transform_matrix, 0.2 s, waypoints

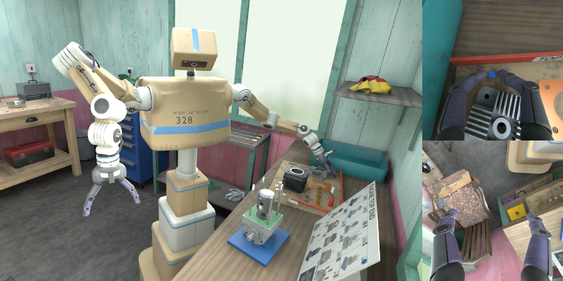R 372 -414 1042, 0 0 -100, 0 100 0, 126, tips 0 -74 146, 0 74 147. L 335 774 877, 56 39 -73, 56 -83 0, 19, tips 0 18 146, 0 -18 147. Base. Camera 1056 -476 1519, -81 47 -36, 48 87 6
right matrix: -1.000 0.001 -0.002 0.372 0.001 1.000 0.000 -0.414 0.002 0.000 -1.000 1.042; gripper: 0.126; thumb: 0.000 -0.074 0.146; index: 0.000 0.074 0.147
left matrix: 0.607 0.562 0.562 0.335 0.409 -0.827 0.385 0.774 0.681 -0.004 -0.732 0.877; gripper: 0.019; thumb: 0.000 0.018 0.146; index: 0.000 -0.018 0.147
base: 0.000 0.000 0.000

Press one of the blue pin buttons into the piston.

left matrix: 0.609 0.558 0.563 0.335 0.407 -0.830 0.383 0.775 0.681 -0.004 -0.733 0.875; gripper: 0.020; index: 0.000 -0.019 0.147
